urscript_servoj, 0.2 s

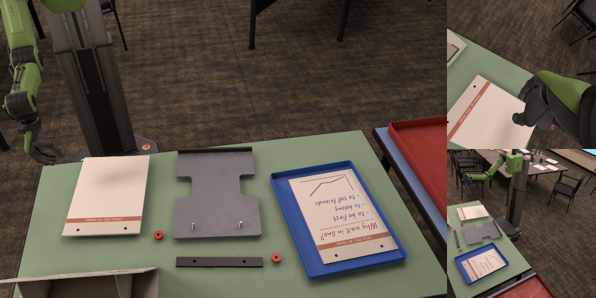R joints 43 -2 60 -102 107, 630 -123 225, 17 59 -79, -22 -75 -62, 35, tips 15 22 124, 21 72 125, 4 72 125, -12 72 122. Torso joints 837. Base. Camera 1653 155 1170, -67 20 -71, 29 96 -1
servoj([0.7471, -0.0275, 1.0393, -1.7811, 1.8731])
rq_move(161)
set_thumb([0.015, 0.022, 0.124])
set_index([0.021, 0.072, 0.125])
set_middle([0.004, 0.072, 0.125])
set_ring([-0.012, 0.072, 0.122])
set_torso([0.837])
set_base([0.000, 0.000, 0.0000])

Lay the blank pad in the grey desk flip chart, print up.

servoj([0.7480, -0.0270, 1.0377, -1.7805, 1.8728])
set_thumb([0.015, 0.021, 0.124])
set_middle([0.004, 0.071, 0.125])
set_base([0.000, 0.000, -0.0316])
